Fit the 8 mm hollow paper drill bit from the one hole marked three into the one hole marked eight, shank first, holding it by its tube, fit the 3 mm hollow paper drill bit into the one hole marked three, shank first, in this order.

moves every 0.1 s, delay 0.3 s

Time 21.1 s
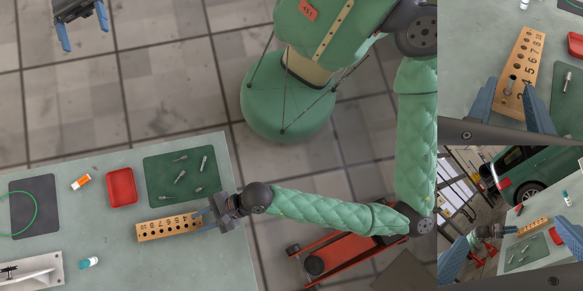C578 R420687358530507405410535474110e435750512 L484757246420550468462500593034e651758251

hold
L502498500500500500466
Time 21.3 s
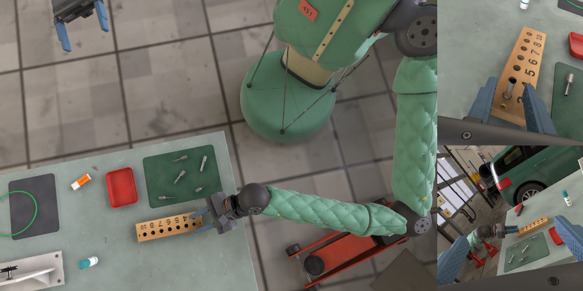C578 R420687358530507405410535474110e436750512 L482758245420550468462500593034e649758251

hold
hold
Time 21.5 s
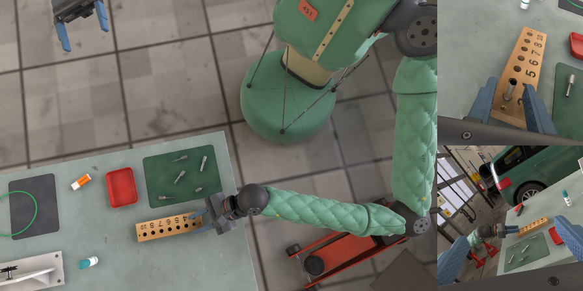C578 R420687358530507405410535474110e436750512 L482758245420550468462500593034e649759251

hold
hold
hold
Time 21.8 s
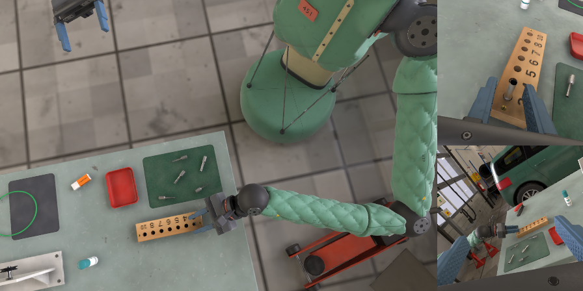C578 R420687358530507405410535474110e436750512 L482758245420550468462500593029e649758251

L501498501
hold
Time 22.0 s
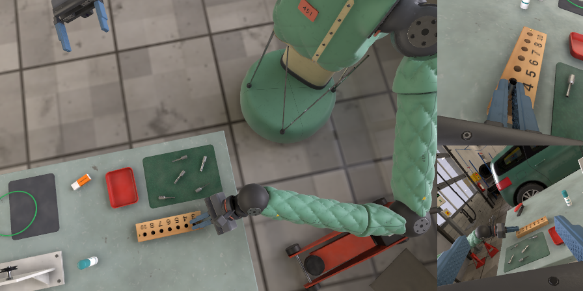C578 R420687358530507405410535474110e436750512 L482758245420550468462500593007e649758251

hold
L501496500
L501493500
L501488500
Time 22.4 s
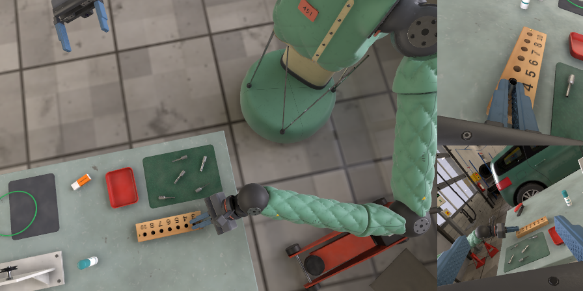C578 R420687358530507405410535474110e435750512 L482758245420550467462500593007e649758251

L501484500
L500482500
